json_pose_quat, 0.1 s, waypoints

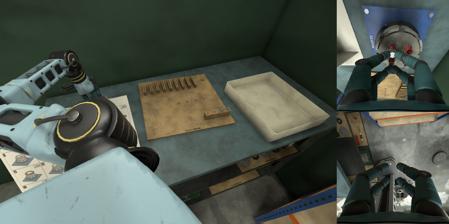R 434 -259 273, 0 0 -100, -30 -96 0, 15, tips 19 -16 131, 19 15 131, -19 16 131, -19 -16 131. L 85 686 122, 19 -1 -98, 19 98 3, 6, tips 18 10 130, 19 -12 130, -19 -6 130, -19 4 130. Base. Head 58 49. Camera 93 68 637, 34 56 -75, 85 -52 0
{"right": {"position": [0.434, -0.259, 0.273], "rotation": [0.001, 0.989, -0.150, 0.001], "gripper": 0.015, "thumb": [0.019, -0.016, 0.131], "index": [0.019, 0.015, 0.131], "middle": [-0.019, 0.016, 0.131], "ring": [-0.019, -0.016, 0.131]}, "left": {"position": [0.085, 0.686, 0.122], "rotation": [0.093, 0.097, 0.991, 0.006], "gripper": 0.006, "thumb": [0.018, 0.010, 0.130], "index": [0.019, -0.012, 0.130], "middle": [-0.019, -0.006, 0.130], "ring": [-0.019, 0.004, 0.130]}, "base": [0.000, 0.000, 0.000], "head": [1.020, 0.850]}

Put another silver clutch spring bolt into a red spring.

{"right": {"position": [0.434, -0.259, 0.274], "rotation": [-0.002, 0.989, -0.149, 0.000], "thumb": [0.019, -0.016, 0.130], "ring": [-0.019, -0.015, 0.130]}, "left": {"position": [0.079, 0.675, 0.123], "rotation": [0.092, 0.445, 0.890, -0.030], "gripper": 0.000, "thumb": [0.018, -0.011, 0.118], "index": [0.021, 0.020, 0.109], "middle": [-0.019, 0.025, 0.107], "ring": [-0.019, -0.028, 0.106]}, "head": [1.019, 0.850]}
